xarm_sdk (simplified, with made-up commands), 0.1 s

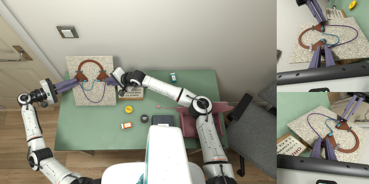R 583 198 172, 29 64 -71, 49 54 69, 14. L 586 381 171, 51 -80 -31, -57 -4 -82, 14. Base. Camera 106 46 1165, 38 -2 -92, -3 -100 0
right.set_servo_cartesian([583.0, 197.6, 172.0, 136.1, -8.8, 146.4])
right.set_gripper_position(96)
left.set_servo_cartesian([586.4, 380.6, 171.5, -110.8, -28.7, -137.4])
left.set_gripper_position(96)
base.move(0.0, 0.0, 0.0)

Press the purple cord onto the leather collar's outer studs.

right.set_servo_cartesian([593.8, 197.3, 164.0, 136.1, -8.2, 145.5])
right.set_gripper_position(3)
left.set_servo_cartesian([597.7, 379.8, 164.5, -111.0, -28.6, -136.2])
left.set_gripper_position(0)
base.move(0.1, 0.1, 0.0)
